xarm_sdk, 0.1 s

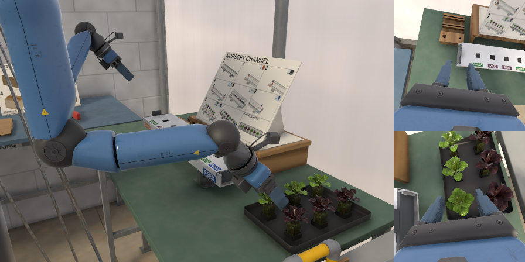R 525 -337 919, 63 -1 -78, -2 -100 0, 74. L 414 395 1124, 64 -6 -77, -9 -100 1, 38. Base. Camera 45 -847 1321, 45 83 -33, 87 -48 -2
right.set_servo_cartesian([525.1, -337.3, 919.2, -180.0, -38.9, -1.4])
right.set_gripper_position(673)
left.set_servo_cartesian([414.5, 395.1, 1124.2, 179.5, -39.7, -4.9])
left.set_gripper_position(345)
base.move(0.0, 0.0, 0.0)

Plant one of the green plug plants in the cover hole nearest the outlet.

right.set_servo_cartesian([525.2, -337.3, 912.0, -180.0, -39.0, -1.4])
left.set_servo_cartesian([414.3, 395.2, 1124.2, 179.5, -39.7, -4.9])
base.move(0.1, -0.2, 0.0)
